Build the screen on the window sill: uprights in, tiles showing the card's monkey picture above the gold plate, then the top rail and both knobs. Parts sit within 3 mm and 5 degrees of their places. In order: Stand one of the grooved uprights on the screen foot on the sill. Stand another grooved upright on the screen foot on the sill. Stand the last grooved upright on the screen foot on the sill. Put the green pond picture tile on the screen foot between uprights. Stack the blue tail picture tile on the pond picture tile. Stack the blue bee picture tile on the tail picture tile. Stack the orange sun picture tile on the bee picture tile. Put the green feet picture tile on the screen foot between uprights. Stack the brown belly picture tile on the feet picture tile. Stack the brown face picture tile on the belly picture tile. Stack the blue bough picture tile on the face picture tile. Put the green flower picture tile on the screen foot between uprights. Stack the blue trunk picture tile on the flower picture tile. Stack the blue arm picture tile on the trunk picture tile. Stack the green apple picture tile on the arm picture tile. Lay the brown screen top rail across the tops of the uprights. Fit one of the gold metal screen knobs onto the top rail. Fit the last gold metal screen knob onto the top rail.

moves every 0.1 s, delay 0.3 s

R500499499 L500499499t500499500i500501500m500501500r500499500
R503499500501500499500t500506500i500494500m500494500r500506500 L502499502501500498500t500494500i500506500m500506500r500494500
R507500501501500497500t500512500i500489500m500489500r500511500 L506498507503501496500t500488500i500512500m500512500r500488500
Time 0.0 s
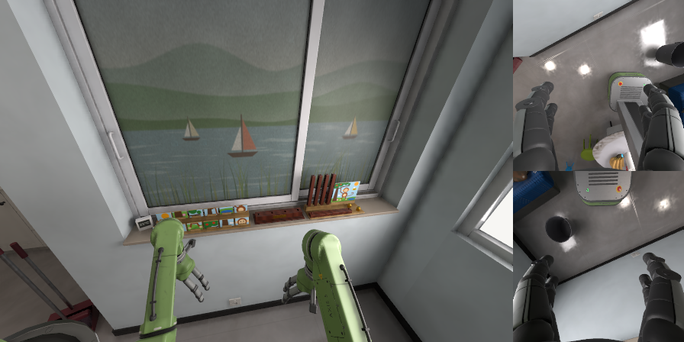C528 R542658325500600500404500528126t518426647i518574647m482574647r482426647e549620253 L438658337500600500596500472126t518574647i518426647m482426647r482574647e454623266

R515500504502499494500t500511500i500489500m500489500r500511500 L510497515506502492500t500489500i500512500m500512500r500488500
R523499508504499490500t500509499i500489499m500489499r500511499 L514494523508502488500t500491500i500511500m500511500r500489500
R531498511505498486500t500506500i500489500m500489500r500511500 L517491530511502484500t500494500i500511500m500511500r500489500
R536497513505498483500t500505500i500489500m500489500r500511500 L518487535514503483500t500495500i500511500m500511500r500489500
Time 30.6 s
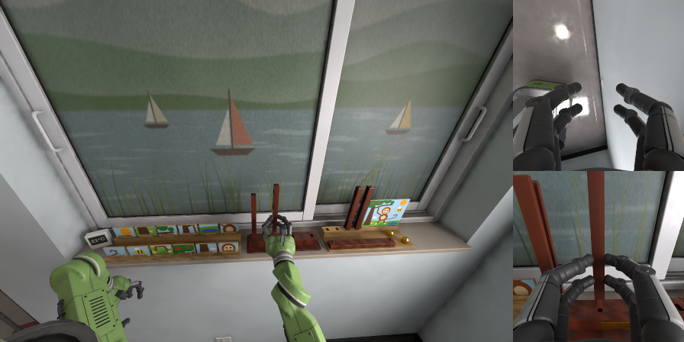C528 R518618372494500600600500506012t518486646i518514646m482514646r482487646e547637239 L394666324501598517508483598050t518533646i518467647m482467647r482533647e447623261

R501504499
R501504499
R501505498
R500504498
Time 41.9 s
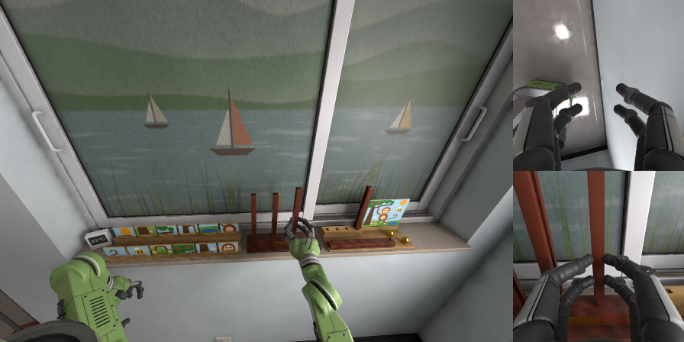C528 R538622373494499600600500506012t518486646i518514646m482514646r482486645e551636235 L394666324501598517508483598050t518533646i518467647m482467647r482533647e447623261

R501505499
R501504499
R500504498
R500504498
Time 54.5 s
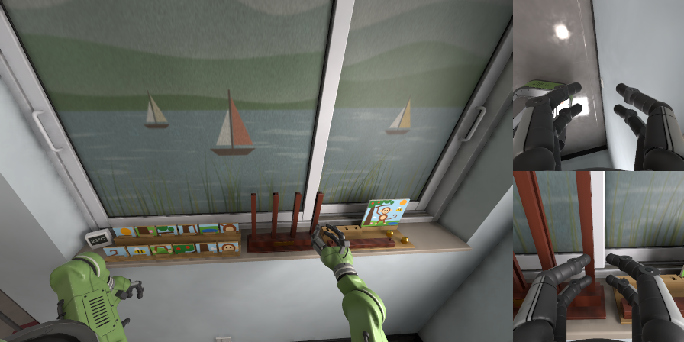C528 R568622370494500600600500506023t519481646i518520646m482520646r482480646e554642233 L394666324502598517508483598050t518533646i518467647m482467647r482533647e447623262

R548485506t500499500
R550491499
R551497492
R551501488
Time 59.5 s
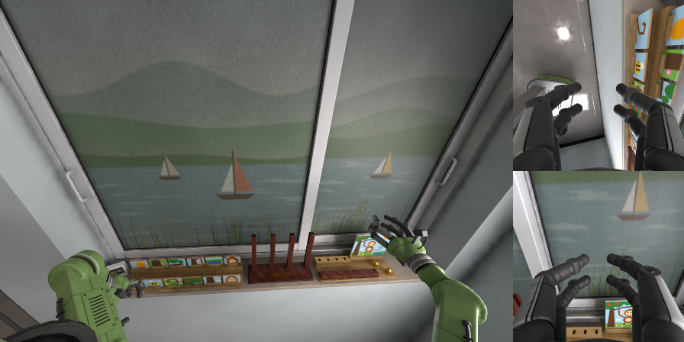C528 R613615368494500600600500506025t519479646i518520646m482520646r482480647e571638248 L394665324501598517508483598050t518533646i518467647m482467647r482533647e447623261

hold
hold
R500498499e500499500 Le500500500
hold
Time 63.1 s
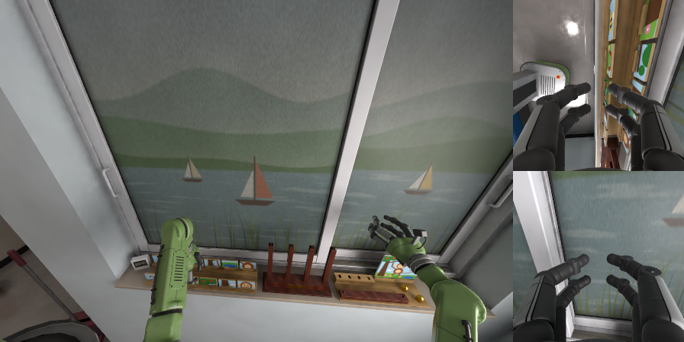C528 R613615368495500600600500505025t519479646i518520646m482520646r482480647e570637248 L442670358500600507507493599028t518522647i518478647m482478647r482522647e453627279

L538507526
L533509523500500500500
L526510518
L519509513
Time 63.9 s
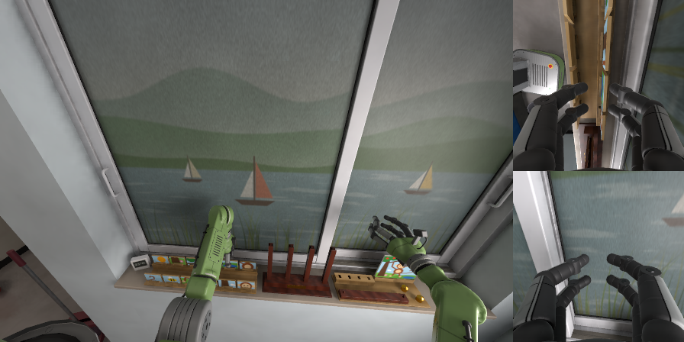C528 R613615368494500600600500506025t519479646i518520646m482520646r482480647e570637247 L468676376500600504507496600031t518523647i518476647m482476647r482524647e461626297

hold
hold
hold
hold
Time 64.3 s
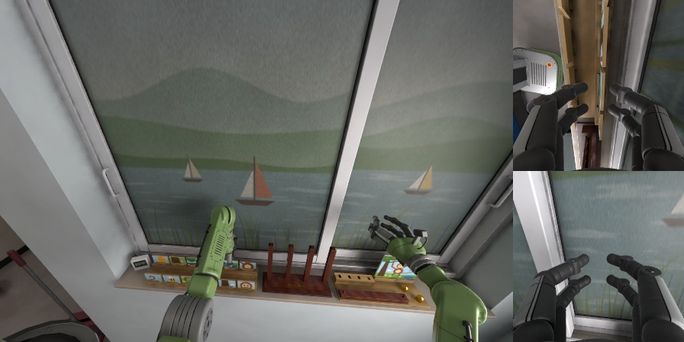C528 R613615368494500600600500506025t519479646i518520646m482520646r482480647e570637247 L468677376500600503507497600031t518523647i518476647m482476647r482524647e461626298

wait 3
L501503501t500495500i500506500m500506500r500494500
L502508503
L502514504t500495500
L501518503t500495500i500506500m500506500r500494500
L500517502t500495500i500506500m500506500r500494500
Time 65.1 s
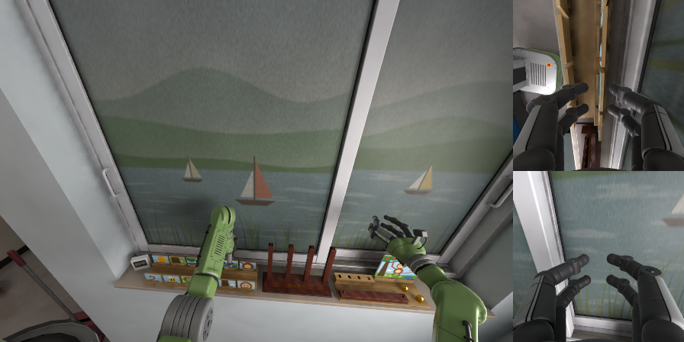C528 R613615368494500600600500506025t519479646i518520646m482520646r482480647e570637247 L469678377500600503507496600024t518520647i518480647m482480647r482520647e461626299

L500512500t500495500i500506500m500506500r500494500
L500505499t500495500i500506500m500506500r500494500
L500501498t500495500i500506500m500506500r500494500
Lt500495500i500506500m500506500r500494500
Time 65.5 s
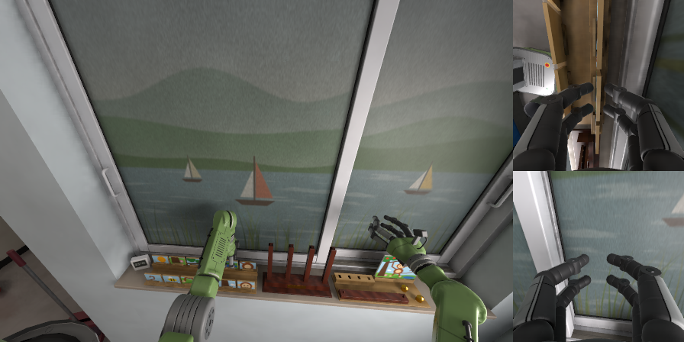C528 R613615368494500600600500506025t519479646i518520646m482520646r482480647e570637247 L469685378500600503507497600012t518514647i518486647m482486647r482514647e461628299

Lt500495500i500506500m500506500r500494500
Lt500495497i500508496m500508496r500492496
Lt500487493i500520489m500520489r500480489
Lt500480488i500530481m500530481r500470481
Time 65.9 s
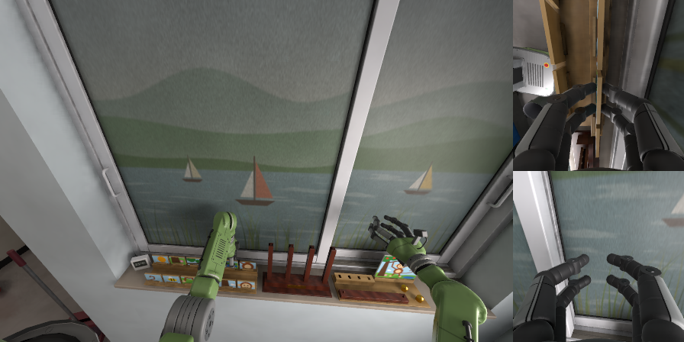C528 R613615368494500600600500506025t519479646i518520646m482520646r482480647e570637247 L469685379501600504507496600003t518510648i518491648m482491648r482509648e461629299

L499498499t500478488i500531480m500531480r500468480
L499494499t500479488
L499488499i500530481
Re501499501 L500478499m500530481e501495503
L500468499
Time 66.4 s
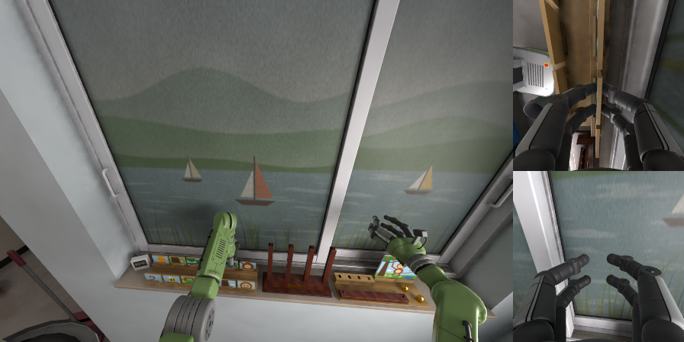C528 R613615368494500600600500506025t519479646i518520646m482520646r482480647e570637247 L469685378500600504507496600000t518508646i518493646m482492646r482508646e461628299

L503460497
L506455493501500500500
L512453488
L517452484502500500500
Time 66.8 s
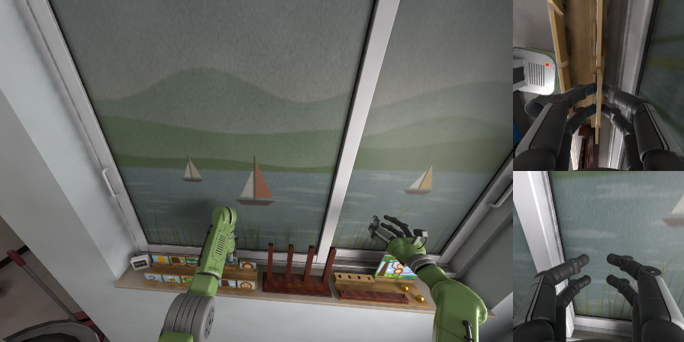C528 R613615368494500600600500506025t519479646i518520646m482520646r482480647e570637247 L469675378501600504507496600000t518508646i518493646m482492646r482508646e461625300

L523453481503500500500
L526454478503500500500
L528456478502500500500
L530459479502500499500
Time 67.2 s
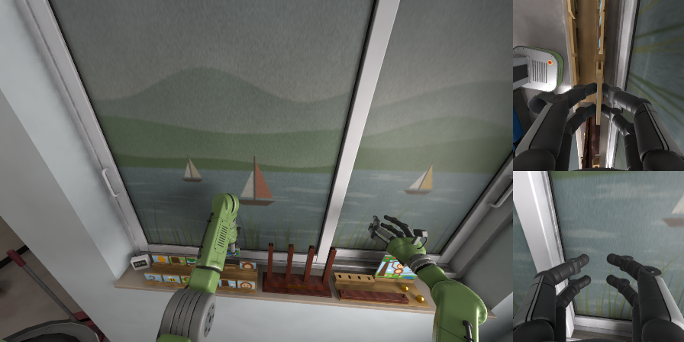C528 R613615368494500600600500506025t519479646i518520646m482520646r482480647e570637247 L475656374501600507507493599000t518508646i518493646m482492646r482508646e464617296

L535467482
L541476486
L548485490498500498500
L552493493498500497500e522488509
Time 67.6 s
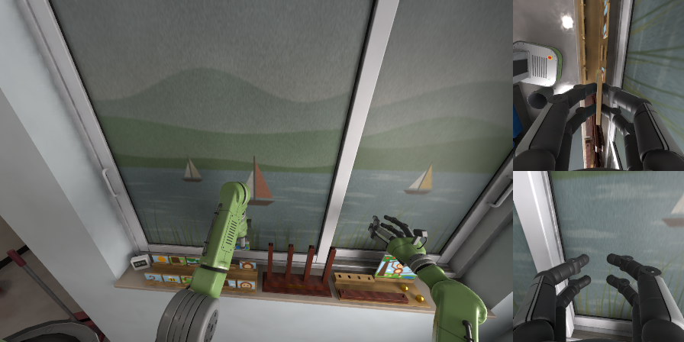C528 R613615368494500600600500506025t519479646i518520646m482520646r482480647e570637248 L487638366501599512507488599000t518508646i518493646m482492646r482508646e468608291

Re501502501 L555497495497501497500e513493505
L556498495497501497500e526489510
L556498495497500497500e528489512
L556497495498500497500e528488512
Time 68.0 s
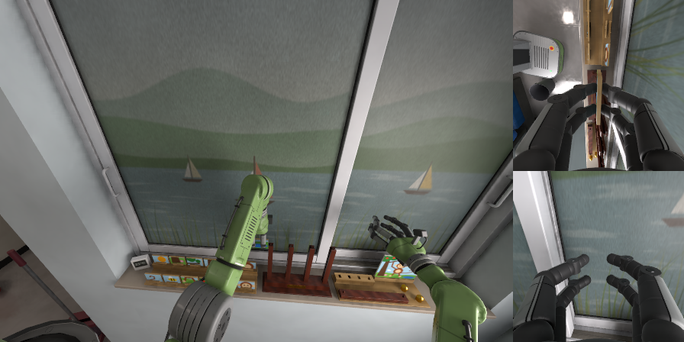C528 R613616368495500600600500505025t519479646i518520646m482520646r482480647e570637247 L508633362503600509507490599000t518508646i518493646m482492646r482508646e477603293

L556498495498500497500e529490513
L555498496498500497500e531491512
L554498496498500496500
L551499497
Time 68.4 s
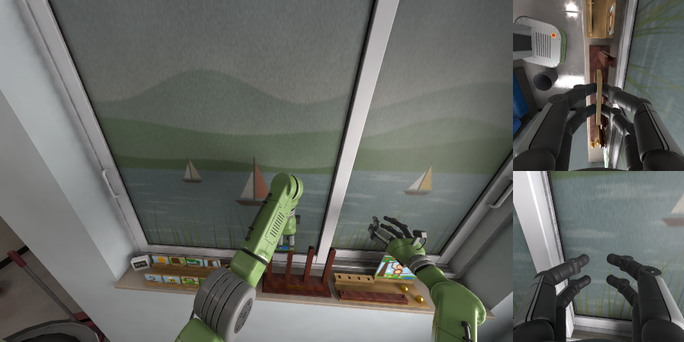C528 R613616368495500600600500505025t519479646i518520646m482520646r482480647e570638247 L532633360506600505507495600000t518508646i518493646m482492646r482508646e489599298

L544498498500500497500
L536499499500500498500
L524499499
L513499499
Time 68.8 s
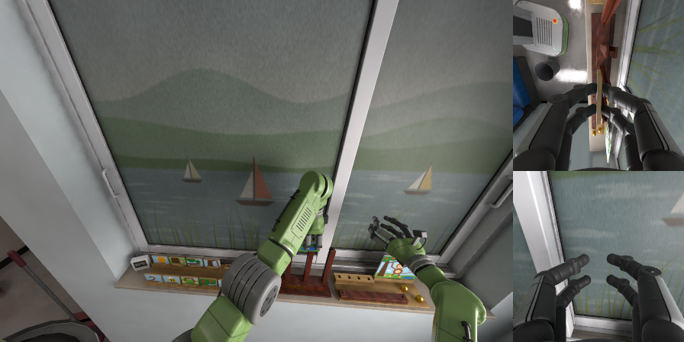C528 R613616368495500600600500505025t519479646i518520646m482520646r482480647e570638247 L554633359509600502507497600000t518508646i518493646m482492646r482508646e502594303

L504499500
hold
L498500500500500499500
hold
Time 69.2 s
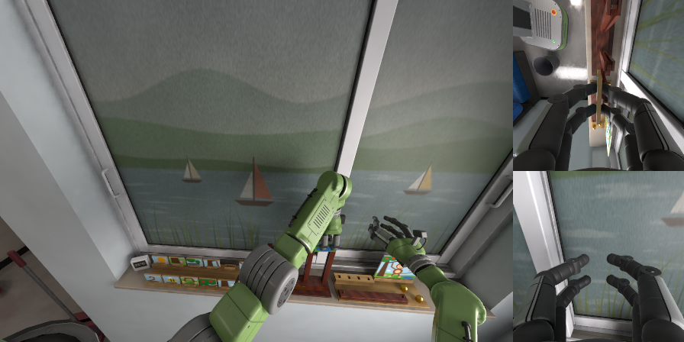C528 R613616368495500600600500505025t519479646i518520646m482520646r482480647e569638247 L564632359510600502507498600000t518508646i518493646m482492646r482508646e506592304

hold
hold
hold
hold
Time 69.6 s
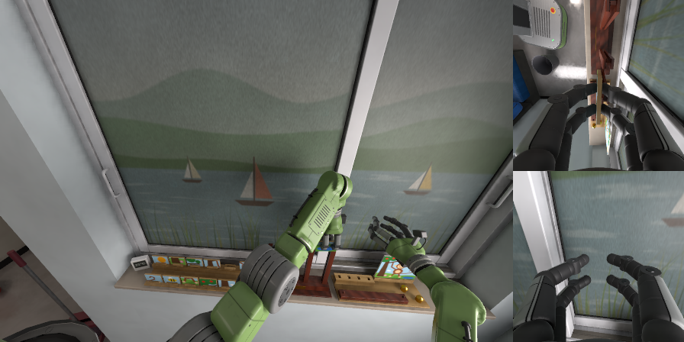C528 R613616368494500600600500506025t519479646i518520646m482520646r482480647e570638247 L564632360510599502507498600000t518508646i518493646m482492646r482508646e507592304

hold
hold
hold
L497499499
L496499499
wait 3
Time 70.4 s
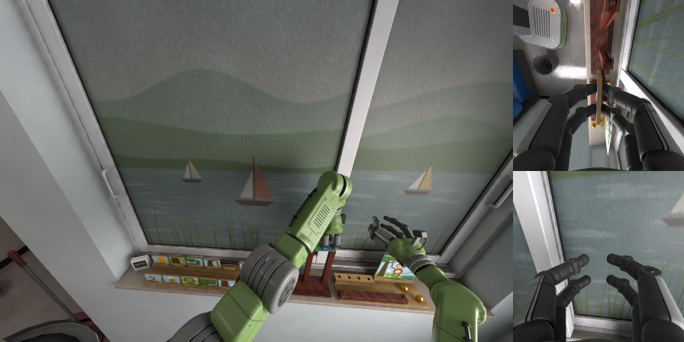C528 R613616368494500600600500506025t519479646i518520646m482520646r482480647e569638247 L564632360510599502507497600000t518508646i518493646m482492646r482508646e506592304

hold
L498499501
L498499503
L498499504
L498499505500499499500
L498499505
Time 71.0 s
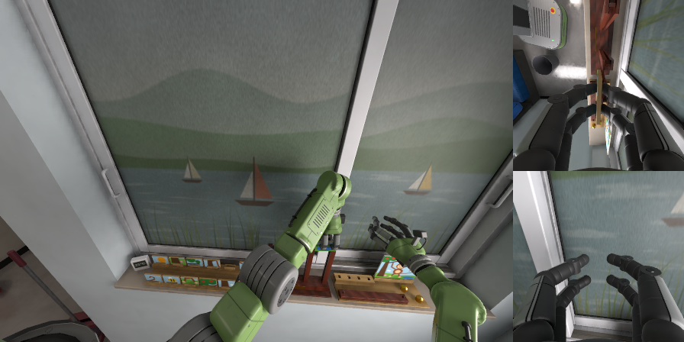C528 R613616368494500600600500506025t519479646i518520646m482520646r482480647e570638247 L564632360510599502507497600000t518508646i518493646m482492646r482508646e506592305

L498500504
L498500503
L498501502
L497503500
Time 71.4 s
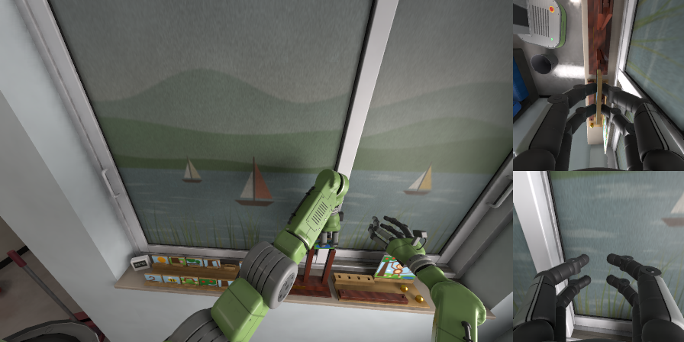C528 R613616368494500600600500506025t519479646i518520646m482520646r482480647e570638247 L563633363511599502506498600000t518508646i518493646m482492646r482508646e506591306

L496503499
L494502499
L494502500
L496503499500500502500
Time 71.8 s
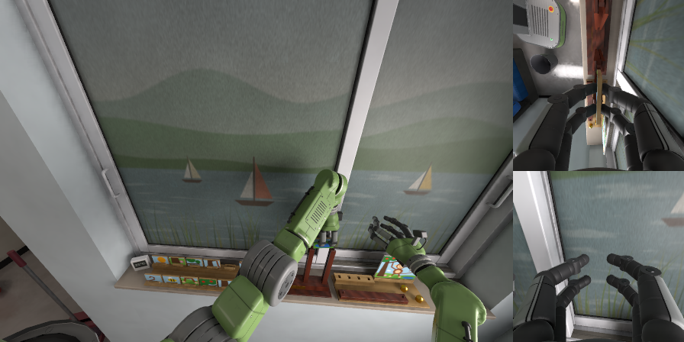C528 R613616368494500600600500506025t519479646i518520646m482520646r482480647e569638247 L563634364511599502506498600000t518508646i518493646m482492646r482508646e506592307

L498504499501500504500
L501503498501500505500
L502504498501500505500
L501505498500500504500
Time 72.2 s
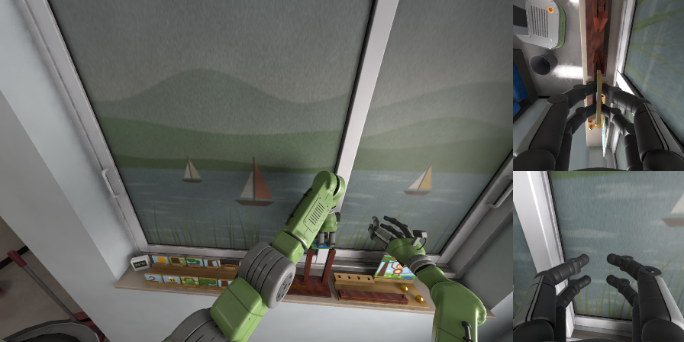C528 R613616368494500600600500506025t519479646i518520646m482520646r482480647e570638247 L562635364509600502506498600000t518508646i518493646m482492646r482508646e507592307

L500504499500500503500
L500503499
L500502498501500501500
L499500498
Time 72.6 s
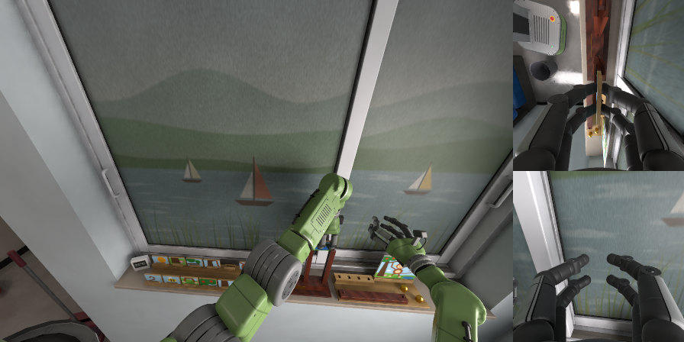C528 R613616368494500600600500506025t519479646i518520646m482520646r482480647e569638247 L563637364502600502506497600000t518508646i518493646m482492646r482508646e509590307

hold
hold
L498502499t500483491i500527484m500527484r500472483
L498507499500500501500t500487494i500521489m500521489r500478488
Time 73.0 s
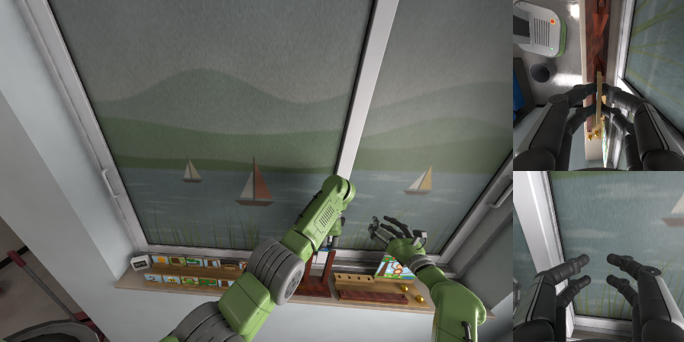C528 R613616368494500600600500506025t519479646i518520646m482520646r482480647e569638247 L564638364501600503506497600000t518508646i518493646m482492646r482508646e510590307

L498513499t500490496i500516492m500516492r500482491
L499516499502500500500t500492497i500513494m500513494r500485493
L499519498506501500500t500494497i500511495m500511495r500488494
L498519497510501499500t500495498i500509496m500509496r500490495
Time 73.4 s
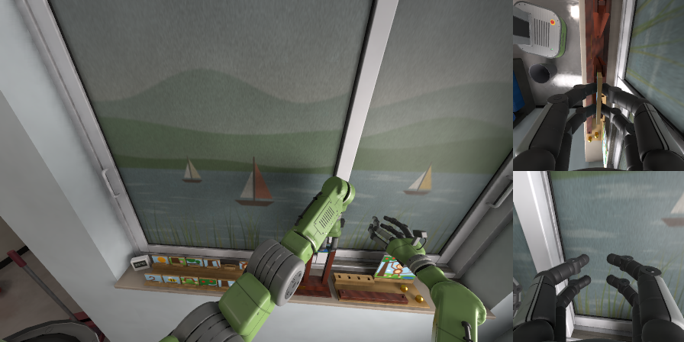C528 R613616368494500600600500506025t519479646i518520646m482520646r482480647e569638247 L564641364500600503506497600000t518509646i518492646m482492646r482508647e510591307

L498519496514500499500i500508497m500508497r500491496
L497518496518500499500t500496498i500506497m500507497r500491496
L498517496519500498500m500506497r500491496
L498518496519500498500t500496498i500505498m500505498r500492496
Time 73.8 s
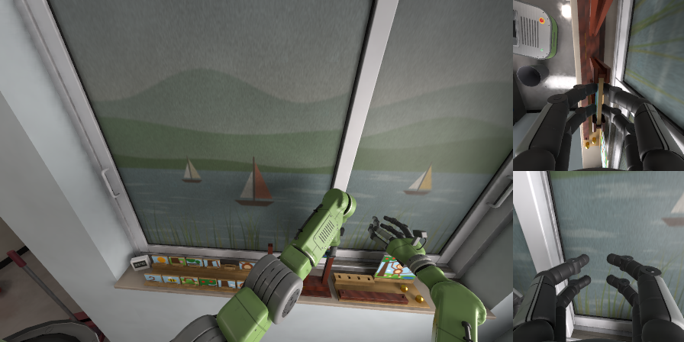C528 R613616368494500600600500506025t519479646i518520646m482520646r482480647e569638247 L564650364501599516507484598002t518510647i518492646m482492646r482509647e508604301

L498519497519500499500
L498520497517500499500i500504499m500504499
L498524498513500499500r500491496
L499529499509500499500i500503499
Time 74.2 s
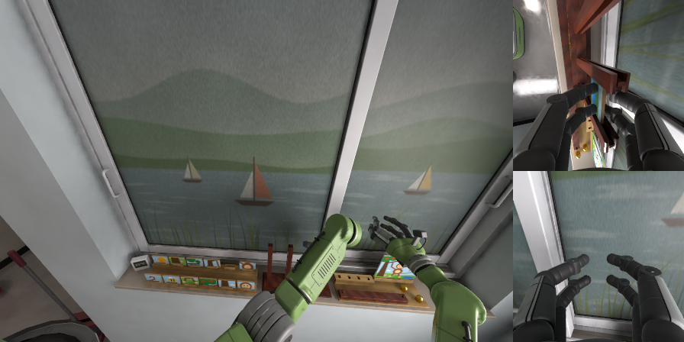C528 R613616368494500600600500506025t519479646i518520646m482520646r482480647e570638248 L564658363503589545506455589003t518511647i518492646m482492646r482511647e504620290

L499534500m500503499
L498537500
L498538500r500491496
L498536500m500503500
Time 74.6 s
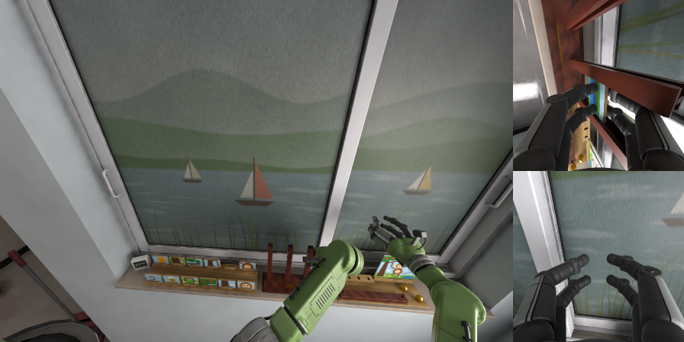C528 R613616368494500600600500506025t519479646i518520646m482520646r482480647e570638248 L564668363503584554506446584005t518512647i518491646m482491646r482511647e501630285

L498531500
L498525500
L498516500
L498509500
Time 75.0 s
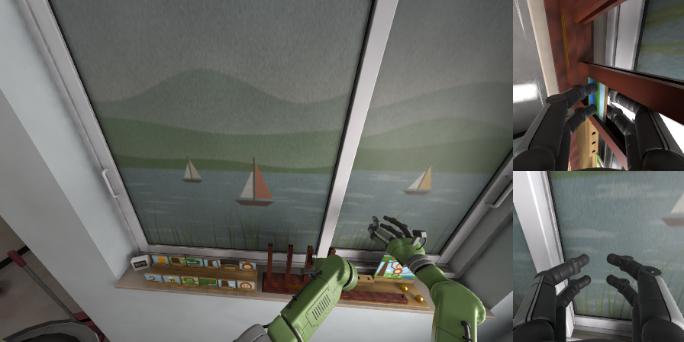C528 R613616368494500600600500506025t519479646i518520646m482520646r482480647e570638248 L564684363503584554506446584005t518512647i518491646m482491646r482511647e499634284

hold
hold
hold
Lt500497499i500502500m500502500r500495499
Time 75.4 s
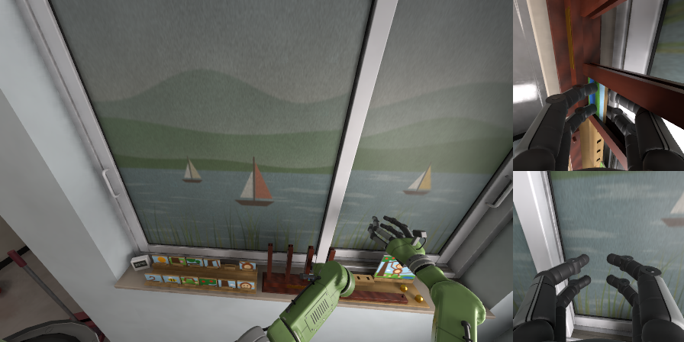C528 R613616368494500600600500506025t519479646i518520646m482520646r482480647e570638248 L564687363504584554506446584005t518512647i518491646m482491647r482511647e499635284

L498499500t500501500i500501500m500501500r500499500
L498495500i500499500m500499500r500501500
L498490498t500502500i500498500m500498500r500502500
L498485493t500502500i500497500m500497500r500502499
L497482486t500503500i500497500m500497500r500503500
L496482477t500507499i500491500m500491500r500508499
L492483471t500510498i500489500m500489500r500510498
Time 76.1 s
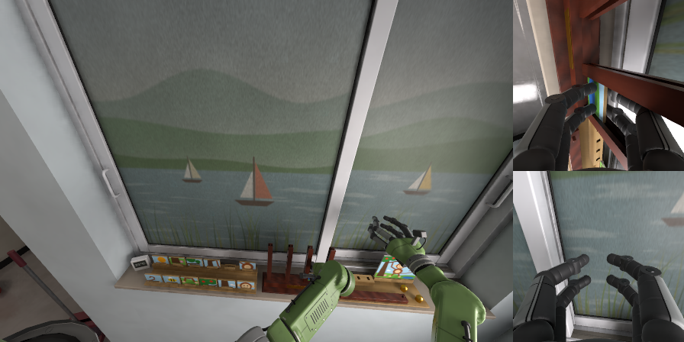C528 R613616368494500600600500506025t519479646i518520646m482520646r482480647e569638247 L563684362504584554506446584010t518515648i518489646m482489647r482514648e498635282

L484486473t500507499m500490500r500508499
L474490480499500500500t500503500r500504500
L462495490t500499500i500497500
Re501501501 L452497499498500501500r500499500e469507490
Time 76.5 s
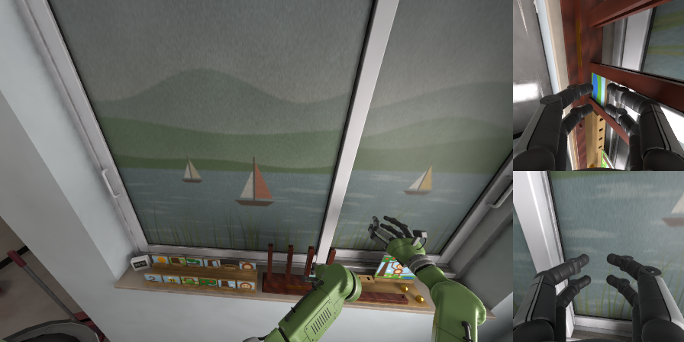C528 R613616368494500600600500506025t519479646i518520646m482520646r482480647e570638247 L561678353504584554506446584027t518523646i518481646m482481647r482522647e494638276

L446499503498499501500
L444498505498499500500
L444499504498500500500
L444498505498500501500
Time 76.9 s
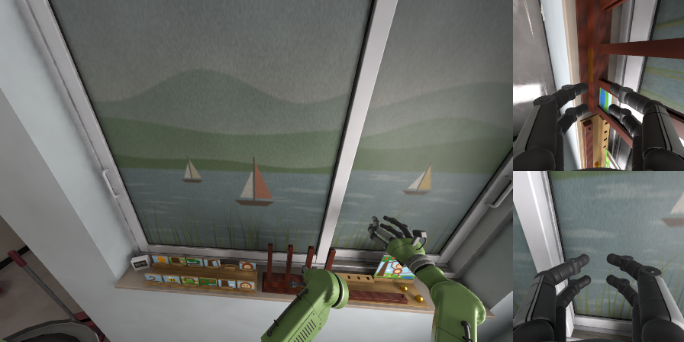C528 R613616368494500600600500506025t519479646i518520646m482520646r482480647e570638248 L545677350504585553506447585031t518524646i518477646m482476647r482524647e481642271

L443499505498500501500
L444499505498499501500
L444499505497499501500
L444499506497500501500
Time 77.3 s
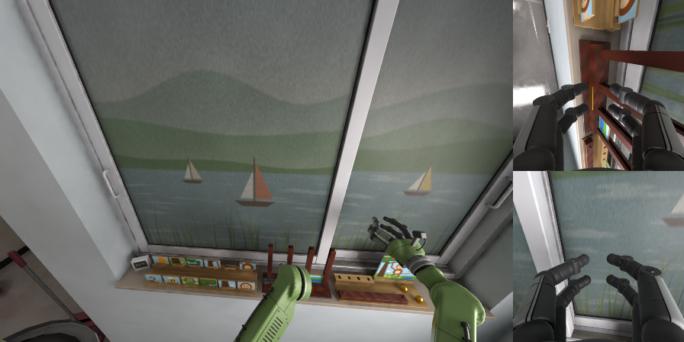C528 R613616368494500600600500506025t519479646i518520646m482520646r482480647e570639248 L523676352504587550506450586031t518524646i518476646m482476647r482524647e469645265

L444500506496500501500
L445500506495500501500
L445500506494499501500
L445501507494499501500
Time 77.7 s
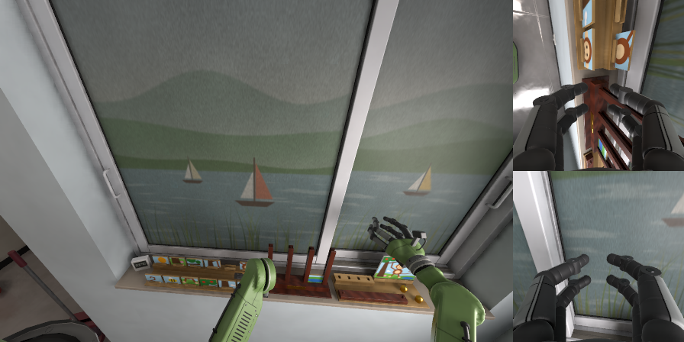C528 R613617368494500600600500506025t519479646i518520646m482520646r482480647e570639248 L499676354504589546507454588031t518524646i518476646m482476647r482524647e461646261

L444500507494500501500
L445500507493500502500
L445500507493499502500
L445501507494499501500
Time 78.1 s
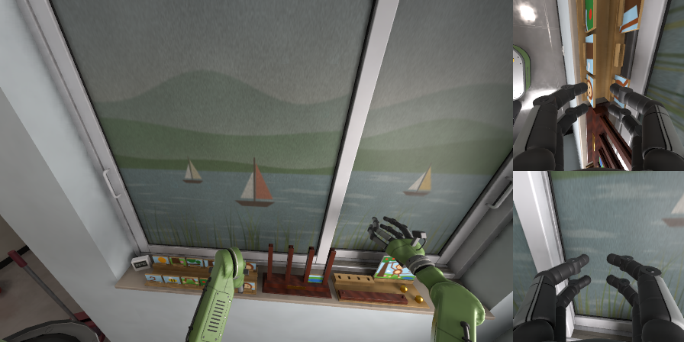C528 R613616368494500600600500506025t519479646i518520646m482520646r482480647e570639248 L476677357504592538507461592031t518524646i518476646m482476647r482524647e458645262

L445501507494500501500
L445500507493500501500
L445499507493500502500
L445500507494500502500
